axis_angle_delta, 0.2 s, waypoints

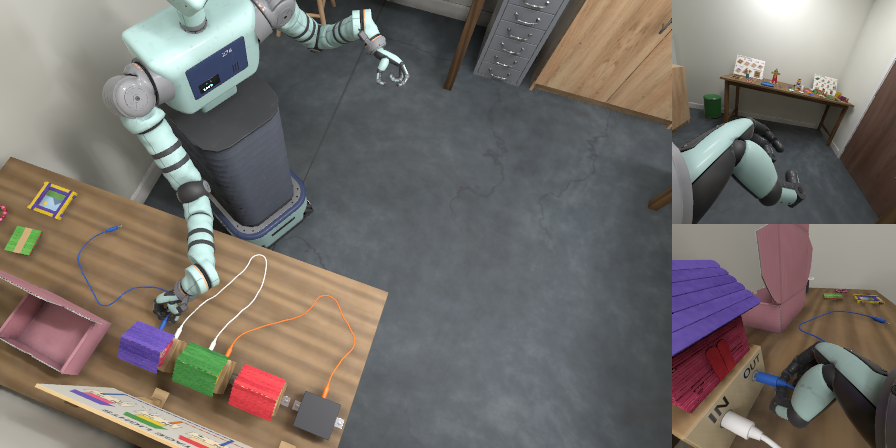R 487 -536 28, 38 -58 -72, -89 -45 -10, 0, tips 14 30 89, 17 39 90, 6 37 58. L 419 378 201, 60 -60 -53, -71 -71 1, 17, tips 14 -19 90, 14 -60 92, 5 -37 63. Base. Camera 948 -325 1210, -28 26 -92, 67 74 0

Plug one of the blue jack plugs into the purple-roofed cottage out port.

right position: 0.3 -0.5 0.1; rotation: 0.41 -0.67 -0.62 0.1; thumb: 0.2 0.9 -0.4; index: 0.2 -0.8 -0.5; middle: 0.0 0.0 -0.2
left position: 0.0 0.0 0.0; gripper: 1.7; thumb: 0.0 0.1 0.0; index: 0.0 0.0 0.0; middle: 0.0 0.0 0.1
